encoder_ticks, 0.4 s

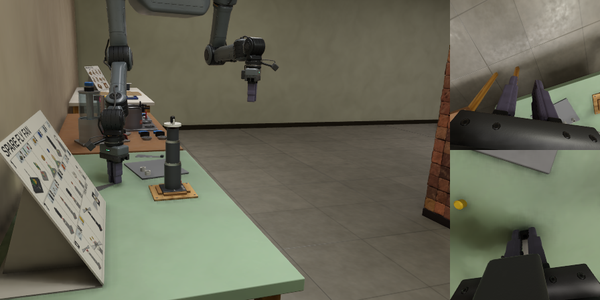R joints -4 -5 18 68 6 -62 -143, 333 -325 15, 0 0 -100, 88 48 0, 14. L joints -29 3 -2 129 9 -101 -139, 264 257 274, -1 0 -100, 74 -67 0, 27. Torso joints 675. Base. Camera 1653 -607 438, -86 46 -23, 47 88 3
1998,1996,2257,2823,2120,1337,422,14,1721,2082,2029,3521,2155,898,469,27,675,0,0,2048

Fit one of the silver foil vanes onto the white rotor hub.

1972,1993,2244,2898,2122,1287,424,0,1721,2082,2029,3521,2155,898,469,27,675,0,0,2048
